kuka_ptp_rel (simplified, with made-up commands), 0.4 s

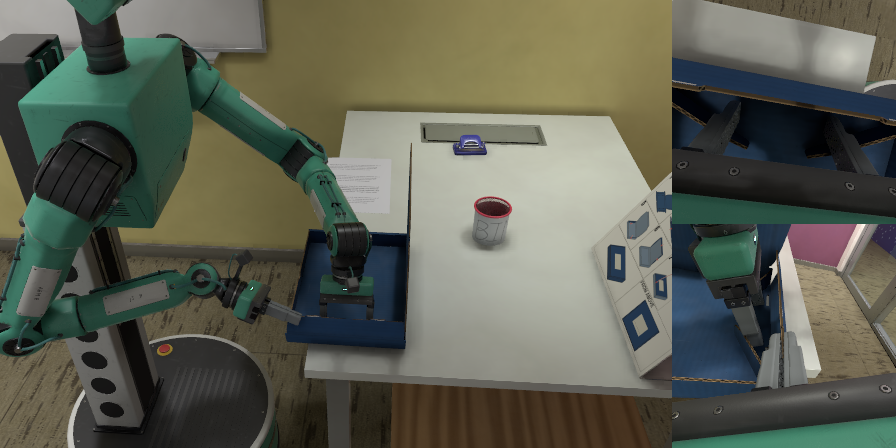R joints -34 3 -24 129 -59 -38 27, 404 -161 74, 94 -14 -32, -1 -92 39, 2. L joints 48 7 -74 85 55 -76 -20, 509 -137 18, -1 -34 -94, -100 1 1, 85. Torso joints 628. Base. Camera 590 -1124 1030, -8 80 -59, 100 8 -2

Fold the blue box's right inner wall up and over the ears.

R: PTP_REL {A1 0.26, A2 -2.19, A3 -2.15, A4 -2.63, A5 -10.37, A6 -1.21, A7 -4.17}
R: GRIP(0.5)
L: PTP_REL {A1 2.66, A2 3.08, A3 2.63, A4 7.08, A5 2.83, A6 -5.31, A7 2.47}
L: GRIP(85.4)
